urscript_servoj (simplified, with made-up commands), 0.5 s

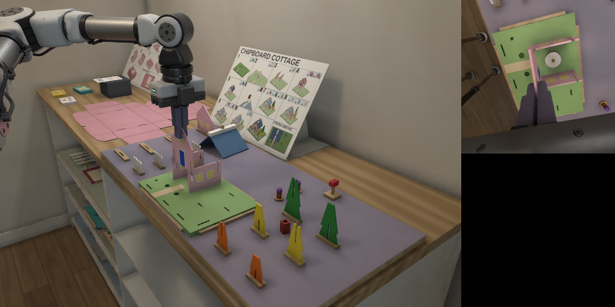R joints -72 103 82 123 74 90 38, 631 61 168, 0 0 -100, 100 1 0, 2. Torso joints 634. Base. Camera 270 -667 481, 51 75 -42, 82 -57 -1
servoj([-1.2596, 1.8026, 1.4228, 2.1400, 1.2934, 1.5678, 0.6585])
rq_move(250)
set_torso([0.634])
set_base([0.000, 0.000, 0.0000])

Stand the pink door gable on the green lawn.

servoj([-1.2555, 1.7782, 1.4703, 2.1557, 1.3400, 1.5395, 0.6493])
rq_move(254)
set_base([0.000, 0.000, 0.0002])
